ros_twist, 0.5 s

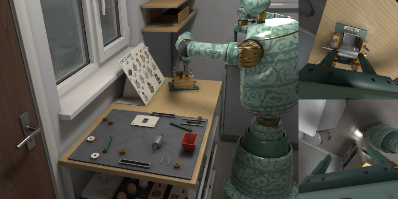R 323 -464 209, 1 0 -100, -86 50 0, 110. L 531 -17 107, 0 0 -100, -54 84 0, 69. Base. Camera -279 1610 772, 51 -75 -43, -84 -54 -5

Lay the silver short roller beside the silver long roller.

right_twist: {linear: {x: 0.000, y: 0.000, z: 0.000}, angular: {x: 0.00, y: 0.00, z: 0.00}}
right_gripper: {position: 0.110}
left_twist: {linear: {x: -0.015, y: 0.054, z: 0.049}, angular: {x: 0.00, y: 0.00, z: -0.03}}
left_gripper: {position: 0.069}
cmd_vel: {linear: {x: 0.000, y: 0.000}, angular: {z: 0.000}}
